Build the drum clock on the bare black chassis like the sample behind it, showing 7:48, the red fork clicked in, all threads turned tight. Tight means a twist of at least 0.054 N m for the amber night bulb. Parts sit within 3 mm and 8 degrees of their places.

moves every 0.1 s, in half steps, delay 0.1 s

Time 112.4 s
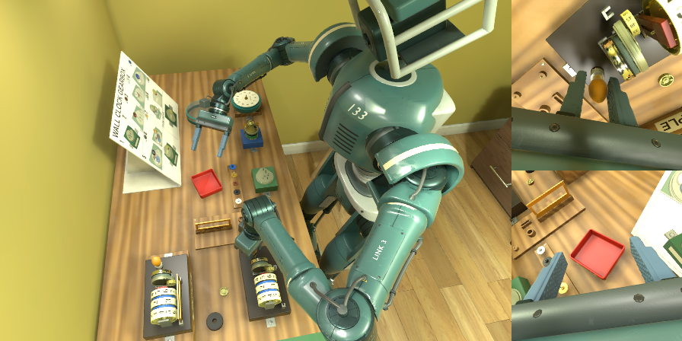C552 R465699424474558423405500532080e532666520 L503713344496600499442497419027e541638282

L500498500504386501500
L497498500504380501500
L500500500504380501500
L500500500504380501500
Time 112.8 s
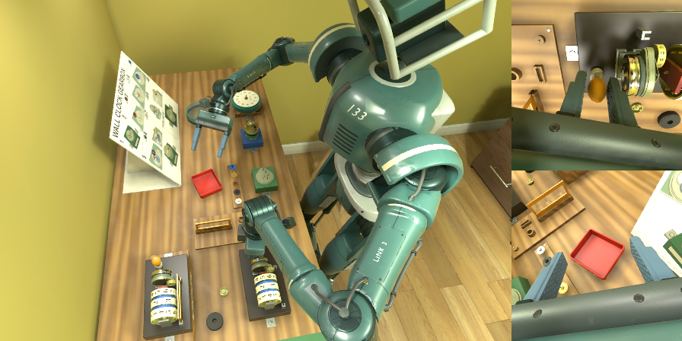C552 R465699424474558423405500532080e532667520 L503713344496600499517499402027e542640282

L500500500504382501500
L500498500504380501500e503508500
L498498499504380501500
L500498500504382501500
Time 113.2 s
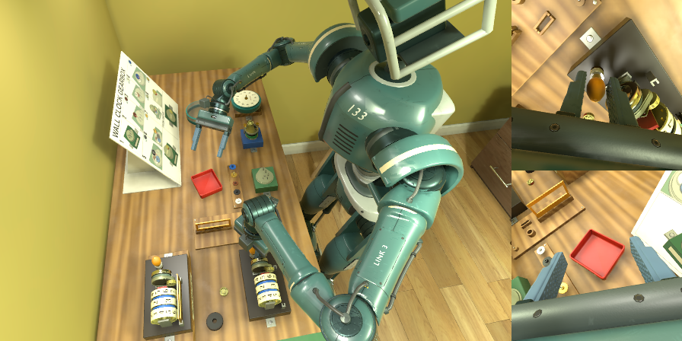C552 R465699424474558423405500532080e532667520 L503713344496600498580503440027e543642282

L500500500506380499500
L500500500504380501500
L500500500504380501500
L500500500504380501500e506512499
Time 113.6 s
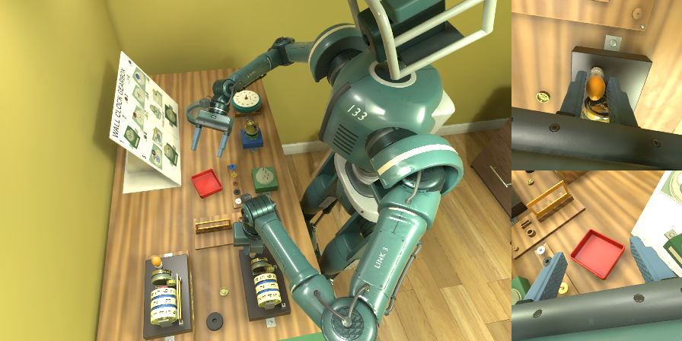C552 R465699424474558423405500532080e532667520 L503713344496600498595504530027e544647282

L500498500504380501500
L498498499504380501500
L500500500504382501500
L500500500504382501500e504512501
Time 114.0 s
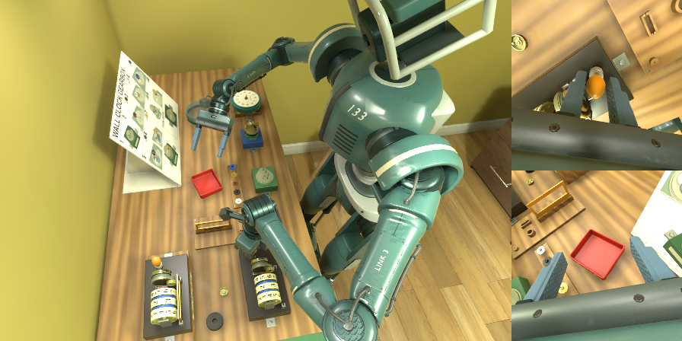C552 R465699424474558423405500532080e532667520 L503712344496600499549503587027e545649282

L500500500504382501500
L499498502504380501500
L500500500506380499500
L500498500504380501500
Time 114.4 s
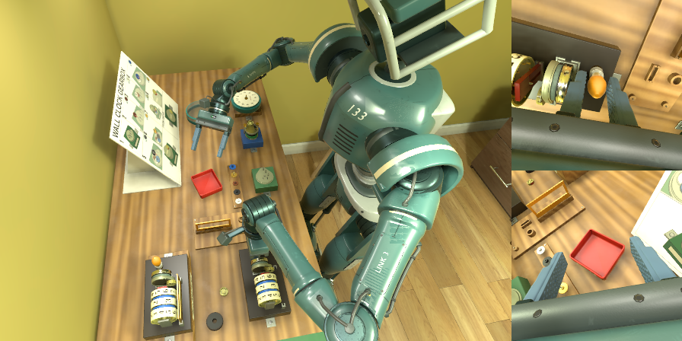C552 R465699424474558423405500532080e532667520 L503712344496600499468500595027e546652282

L500498500504380501500e504512501
L499498502504390501491
L500500500503428500500
hold
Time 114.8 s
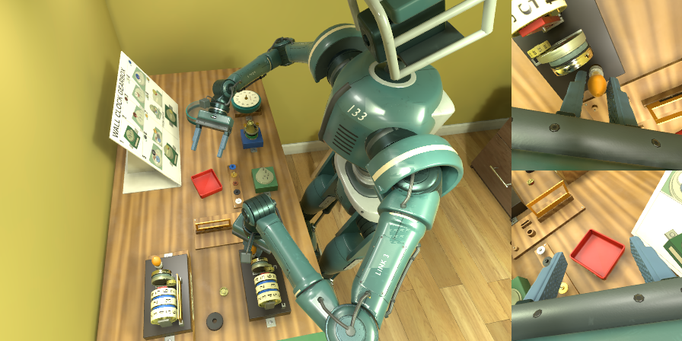C552 R465699424474558423405500532080e532667520 L503712344496600499406496533023e547655283

L500502500500496500500
L500502500500508500500
L500502500498548499500
L500502500496592499500
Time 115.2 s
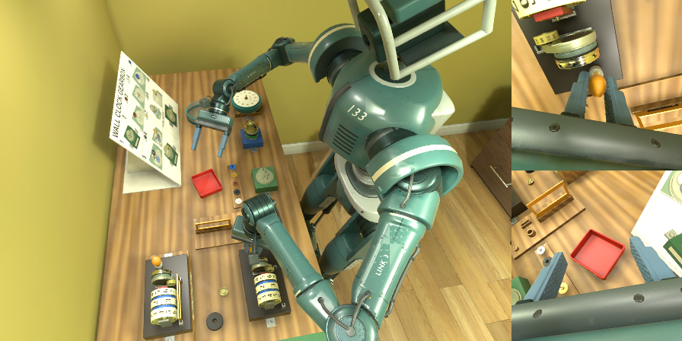C552 R465699424474558423405500532080e532667520 L503712344496600499405496532021e547655283

L500502500496616499500
L500502500496624499500e492478497
L500502500496622499500
L500502500496622499500
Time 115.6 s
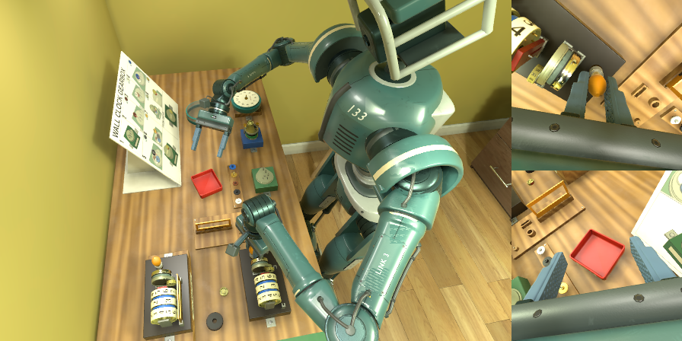C552 R465699424474558423405500532080e532667520 L503712344496600499449499586021e547652282

L500502500496622499500
L500502500494622501500
L500502500494622501500
L500502503494624501500e492482501
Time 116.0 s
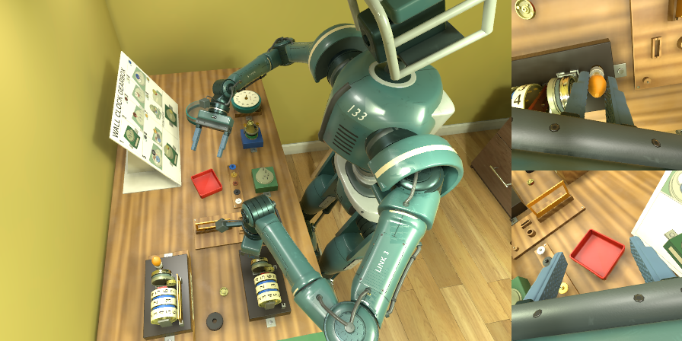C552 R465699424474558423405500532080e532667520 L503712344496600499532502595021e546649282

L500502503496622499500
L500502503496622499500
L500502503496622499500
L500502503496624499500
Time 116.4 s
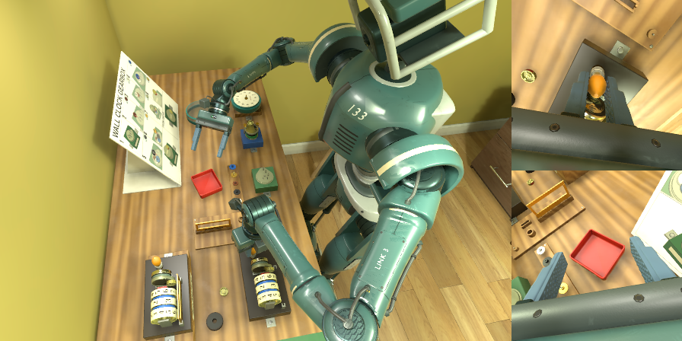C552 R465699424474558423405500532080e532667520 L503712344496600499593504536021e544646282

L503502502496624499500e492480501
L503502502496624499500
L503502502496622499500
L503502502496620499500
